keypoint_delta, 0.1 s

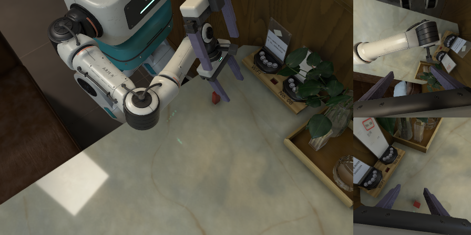R 113 1117 704, 40 90 -15, -55 11 -83, 79. L 62 829 641, 29 91 -31, 54 11 83, 128. Base. Camera 1216, -6 88 47, 100 6 0

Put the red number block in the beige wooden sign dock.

R465502535509487419507469466 L500500500 B500500500
